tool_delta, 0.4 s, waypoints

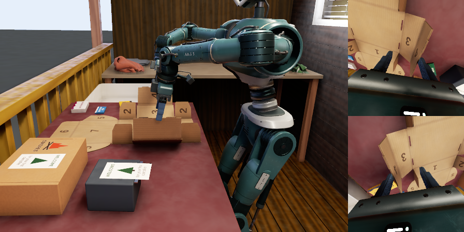R -80 324 1369, -16 96 -22, 10 -21 -97, 71. L -48 323 976, -20 96 19, 5 21 -98, 70. Base. Camera 476, 0 33 94, 100 -1 0

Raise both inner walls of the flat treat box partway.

R494560491490511502499 L495440490509510498499 B500500500
